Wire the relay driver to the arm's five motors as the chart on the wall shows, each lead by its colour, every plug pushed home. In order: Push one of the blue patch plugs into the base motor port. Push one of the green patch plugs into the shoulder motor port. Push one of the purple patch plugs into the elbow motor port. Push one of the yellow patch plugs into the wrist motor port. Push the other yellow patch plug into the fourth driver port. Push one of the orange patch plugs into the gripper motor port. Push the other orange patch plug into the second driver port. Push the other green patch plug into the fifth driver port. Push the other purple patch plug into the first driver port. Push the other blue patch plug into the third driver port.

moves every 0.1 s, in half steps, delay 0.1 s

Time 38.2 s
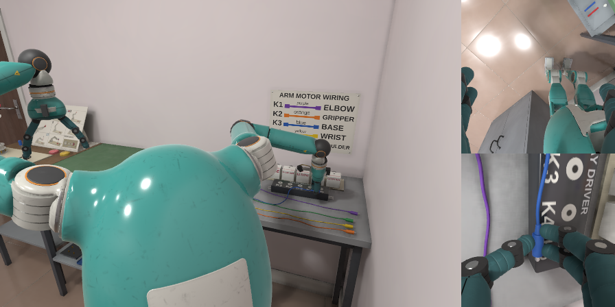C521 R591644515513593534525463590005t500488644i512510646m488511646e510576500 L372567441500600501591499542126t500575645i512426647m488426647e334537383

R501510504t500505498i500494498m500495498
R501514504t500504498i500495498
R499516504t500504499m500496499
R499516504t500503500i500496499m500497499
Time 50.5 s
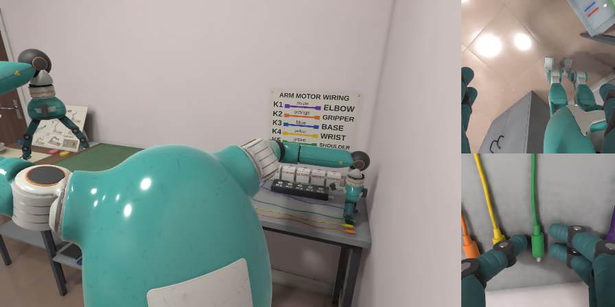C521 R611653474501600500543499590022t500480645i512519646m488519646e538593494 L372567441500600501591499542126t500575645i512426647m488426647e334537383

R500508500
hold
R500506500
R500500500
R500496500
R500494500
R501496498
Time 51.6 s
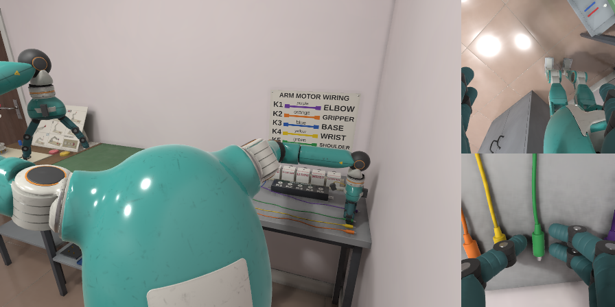C521 R611653474501600500543499590022t500479645i512519646m488519646e539593493 L372567441500600501591499542126t500575645i512426647m488426647e334537383

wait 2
Rt500504500i500496500m500496500
hold
Ri500495500
Rt500504500i500496500m500496500
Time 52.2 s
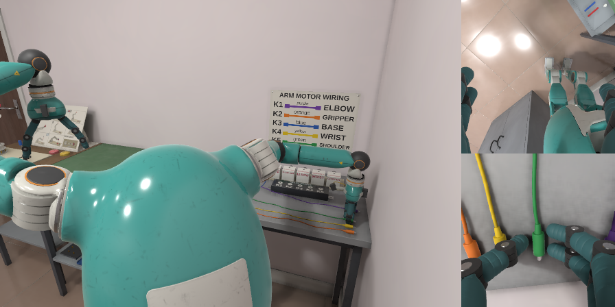C521 R611653474501600500543500590017t500482645i512516646m488516646e539593493 L372567441500600501591499542126t500575645i512426647m488426647e334538383

R499508502500500500500t500504500i500496500m500496500
Rt500504500i500496500m500496500
Rt500504500i500496500m500496500
Rt500504500i500496500m500496500
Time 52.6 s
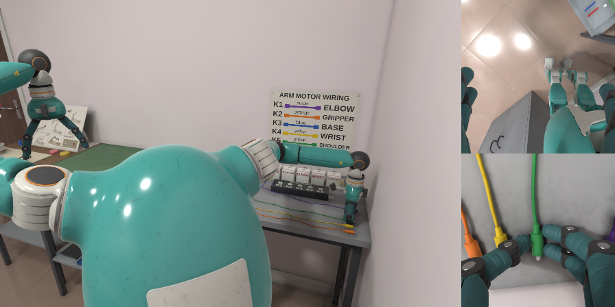C521 R611653474501600500543500590010t500484645i512512646m488512646e538593493 L372567441500600501591499542126t500575645i512426647m488426647e334537383

Rt500499500i500498500m500496500
Rt500505498i500497499m500497499
Rt500514494i500490496m500491496
Rt500524488i500484492m500485492
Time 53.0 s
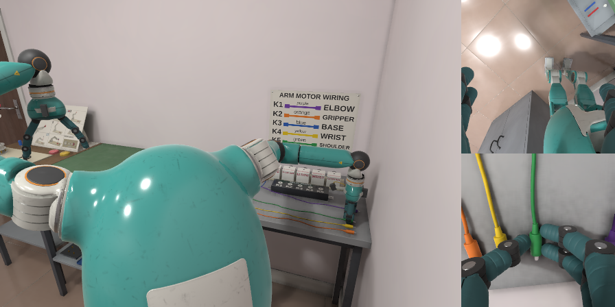C521 R611653474501600500543500590007t500485645i512510646m488510646e538593493 L372567441500600501591499542126t500575645i512426647m488426647e334537383

Rt500524487i500482491m500483491
Rt500523488m500483492
hold
Rt500522489
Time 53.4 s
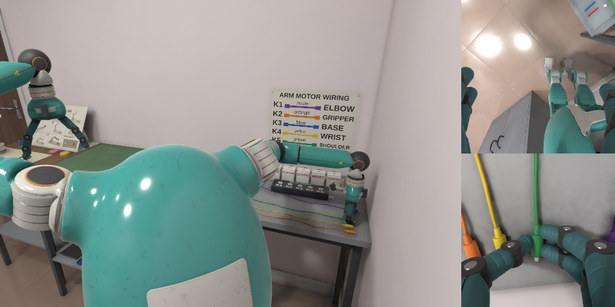C521 R611653474501600500543500590005t500487644i512509646m488509645e538593493 L372567441500600501591499542126t500575645i512426647m488426647e334537383

hold
R499490502
R499462504500498498500
R490440519502496491500t500519491i500484493m500485493
R475436547505494486500t500515494i500488495m500488495
R461446575511492485500t500516493i500487495
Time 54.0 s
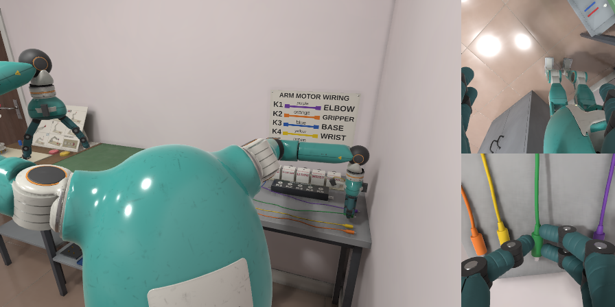C521 R610644477505600501541497591005t500488644i512509646m488510646e532589496 L373567441500600501591499542126t500575645i512426647m488426647e334537383

R456464589518492489500t500515493i500488495
R455478593524492496500e439466513
R453484596529492499500i500487494e447462511
R453490594529492499500
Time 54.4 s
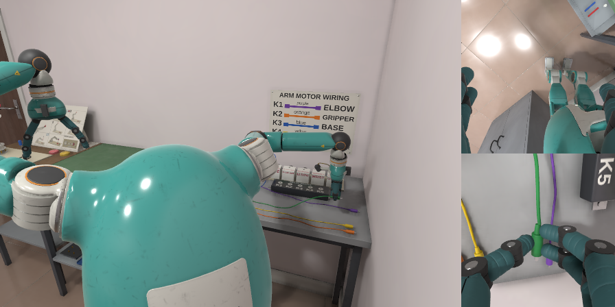C521 R600637496510598516535481592005t500487645i512510646m488510646e519582499 L372567441500600501591499542126t500575645i512426647m488426647e334537383

R454500591526490496500
R462514573519488493500
R477534543511490493500
R492540516505494495500
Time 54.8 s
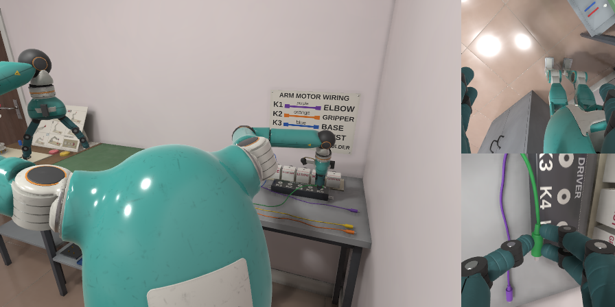C521 R592637513511594531529467590005t500487645i512510646m488510646e511581499 L372567441500600501591499542126t500575645i512426647m488426647e334537383

R497530505
R500516502
R500512500
R500508500
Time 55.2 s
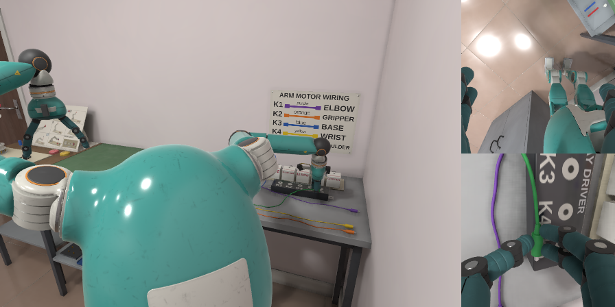C521 R591644515513593534525464590005t500487645i512510646m488510646e509586499 L372567441500600501591499542126t500575645i512426647m488426647e334537383

hold
Rt500517492i500485493m500486494
Rt500519490i500483492m500484493
Rt500522489i500482491m500482492
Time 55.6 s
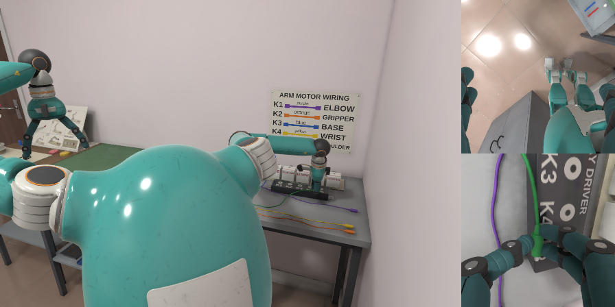C521 R591644515513593534525464590005t500488645i512509646m488510646e509586499 L372567441500600501591499542126t500575645i512426647m488426647e334537383

Rt500518491i500485493m500486493
R500504500t500513494i500489495m500490495
R500506500t500509497i500492497m500492497
R500508502t500507497i500493497m500494497
R501512504t500505498i500494497m500495498
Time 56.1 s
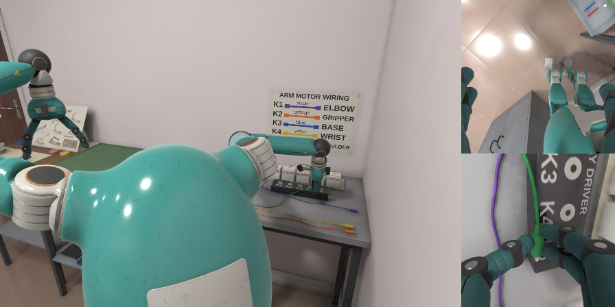C521 R591644515513593534525464590006t500487645i512510646m488510646e509586498 L372567441500600501591499542126t500575645i512426647m488426647e334537383

R501516504t500504499i500495498m500496499
R501518506t500503499
Ri500495499m500496499
Rt500503500i500496499m500496499
